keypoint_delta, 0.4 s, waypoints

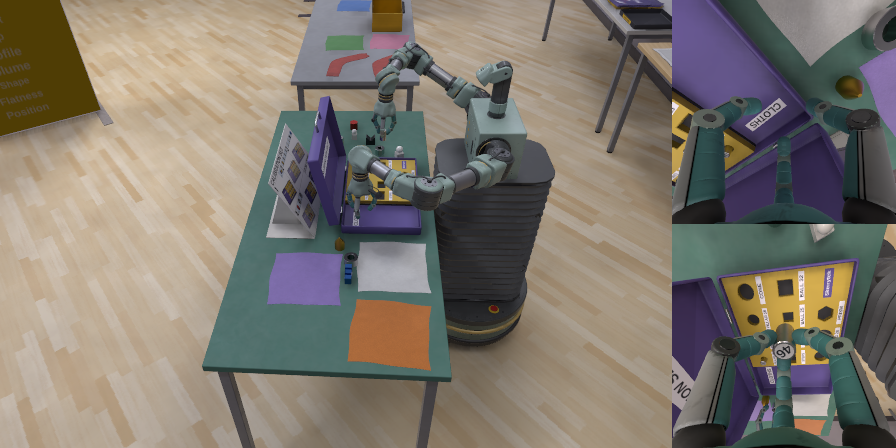R 157 1138 1885, -4 100 0, 76 3 -65, 20, tips 0 -18 146, 16 10 147, -15 9 146. L 48 1240 1504, -1 100 0, -26 0 -96, 58, tips 0 37 147, 32 -19 147, -32 -19 147. Base. Camera 1354, -2 66 75, 100 4 0

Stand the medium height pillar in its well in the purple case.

R414575406509501486490500510t501513494i481488489m513494494 L424522414514500503486499499t500500500i500500500m500500500 B500500500
